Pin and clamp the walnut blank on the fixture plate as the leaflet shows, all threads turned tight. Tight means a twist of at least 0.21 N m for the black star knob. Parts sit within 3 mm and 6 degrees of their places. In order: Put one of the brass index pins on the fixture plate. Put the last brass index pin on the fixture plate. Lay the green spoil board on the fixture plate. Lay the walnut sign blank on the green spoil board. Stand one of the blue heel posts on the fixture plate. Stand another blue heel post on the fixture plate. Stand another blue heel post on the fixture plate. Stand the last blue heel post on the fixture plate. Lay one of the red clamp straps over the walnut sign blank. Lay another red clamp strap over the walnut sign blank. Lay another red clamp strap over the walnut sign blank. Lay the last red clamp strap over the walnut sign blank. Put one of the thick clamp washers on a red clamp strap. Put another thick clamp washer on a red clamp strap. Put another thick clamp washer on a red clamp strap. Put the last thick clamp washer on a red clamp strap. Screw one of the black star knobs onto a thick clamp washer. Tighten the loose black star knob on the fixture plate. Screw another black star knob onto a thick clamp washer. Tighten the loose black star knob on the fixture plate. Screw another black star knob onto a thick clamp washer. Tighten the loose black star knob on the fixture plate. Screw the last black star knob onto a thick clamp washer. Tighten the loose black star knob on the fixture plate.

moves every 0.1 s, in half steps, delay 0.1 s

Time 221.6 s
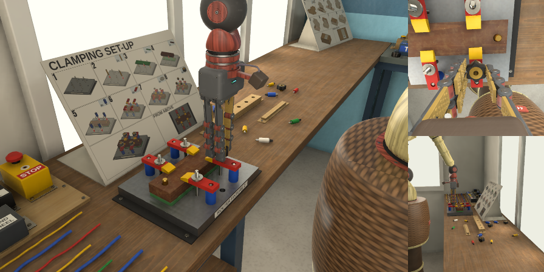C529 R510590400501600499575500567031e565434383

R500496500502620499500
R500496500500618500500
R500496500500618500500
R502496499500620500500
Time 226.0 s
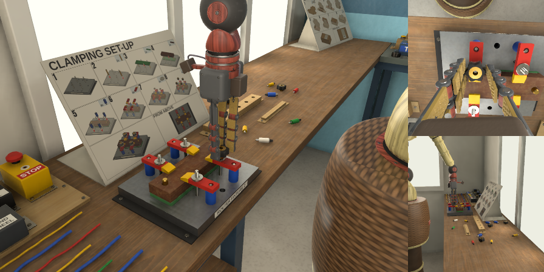C529 R509590400501600500449500414032e565434383

hold
hold
R502498499500534500500
R502498499500570500500
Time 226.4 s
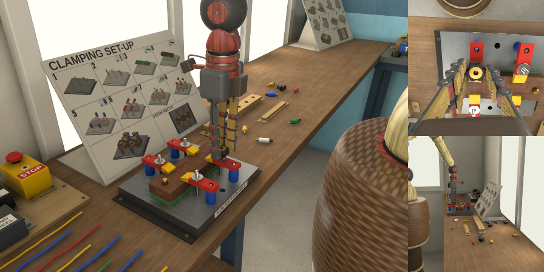C529 R509590400501600500447501415031e565434383

R502498499501596502500
R502498499501610502500
R502498499500618500500
R502498499500620500500
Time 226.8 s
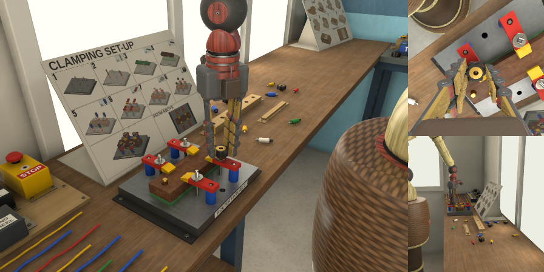C529 R509590400501600500404501471031e565434383

R502498499501620502500
R502498499501620502500
R502498499501620502500
R502498499501620502500
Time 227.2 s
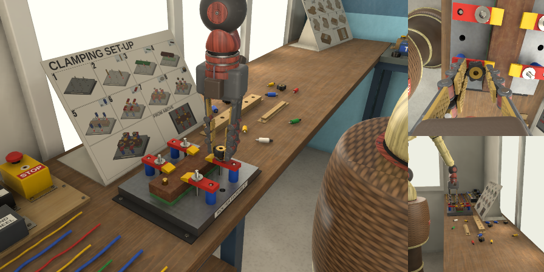C529 R509590400501600500422501563031e565434383

R501498497501620502500
R501498497501620502500
R501498497501620502500
R501498497501620502500
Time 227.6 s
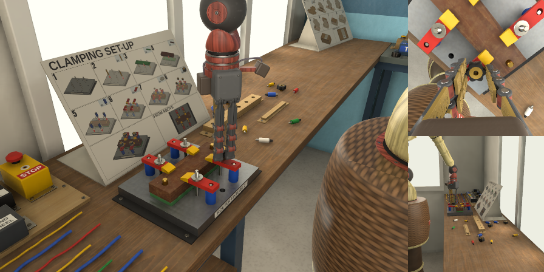C529 R509590400501600499486501599031e565434383

R501498497503620501500
R501498497503620501500
R502498499503620501500
R502498499502620499500
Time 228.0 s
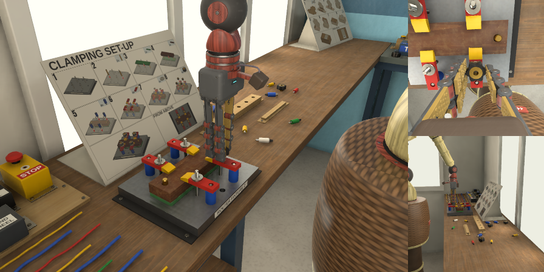C529 R510590400501600499574500567031e565434383

R502498499500620500500
R502498499500620500500
R500498500500620500500
R502498499500620500500
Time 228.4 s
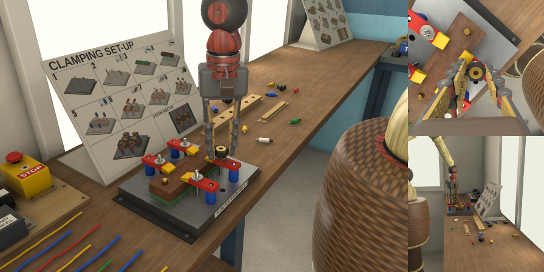C529 R509590400501600499600499498031e565434383

R502498499500620500500
R502498499500620500500
R502498499500620500500
R502498499500618500510
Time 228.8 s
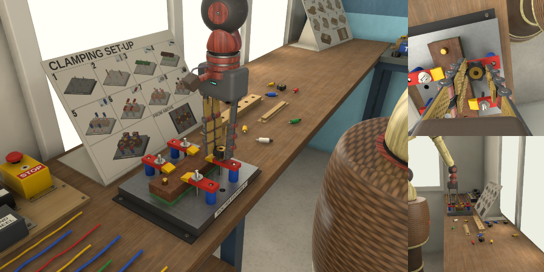C529 R509590400500600500554500416031e565434383

R502498499500606500500
R502498499500588500500
R502498499500552500500
R502498499500514500500
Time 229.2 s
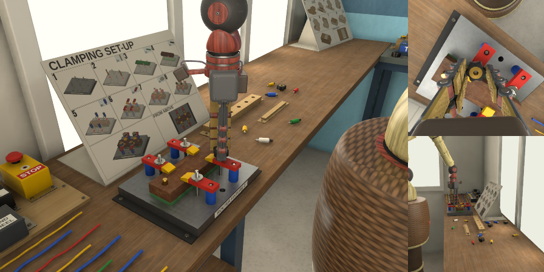C529 R509590400500600500498500400034e565434383

R504496500500470500500
R503496501500434500500
R503496501500404500500
R503498501500388500500
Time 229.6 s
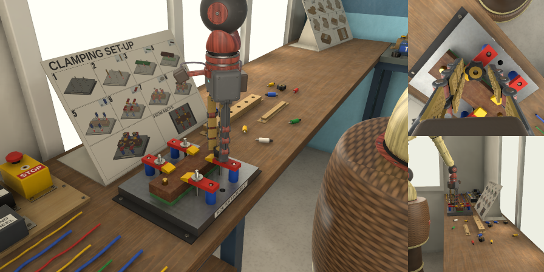C529 R509590400501600500528500404041e565434383

R504498500500380500500
R504496498500380500500
R502496499500380500500
R503496501500380500500
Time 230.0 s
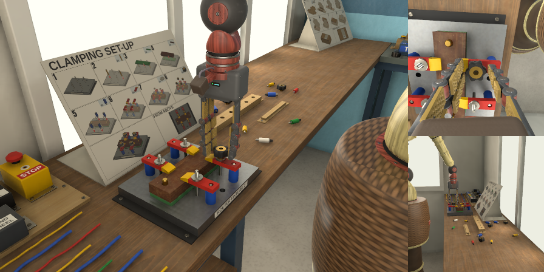C529 R509590400501600500591500459041e565434383

R503498501499380498500
R503498501499380498500
R503496501500380500500
R503496501500380500500
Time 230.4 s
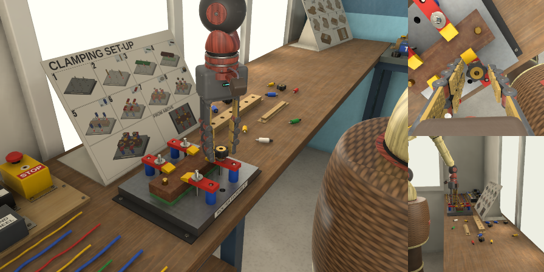C529 R509591400501600500589499545041e565434383

R504496498500380500500
R502498499500380500500
R503498501500378500500
R503498501500382500480
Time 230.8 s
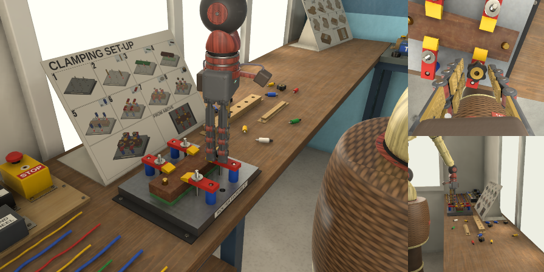C529 R509591400501600500511500599041e565434383

R503496501500394500500
R503496501500414500500
R502496499500450500500
R502498499500482500500
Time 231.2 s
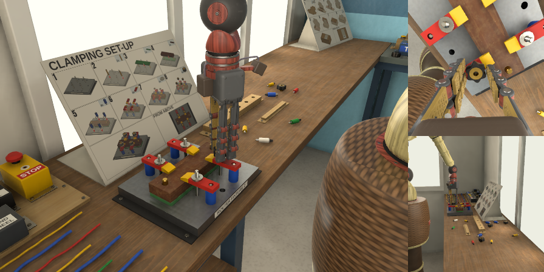C529 R509590400501600500452500588032e565434383

hold
hold
hold
hold
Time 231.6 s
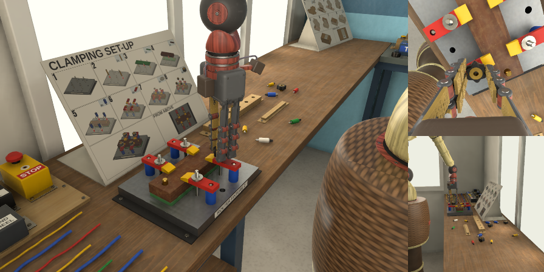C529 R509590400501600500451500587031e565434383

R502498499500524500500
R502498499500548500500
R502498499500566500500
R502498499500576500500
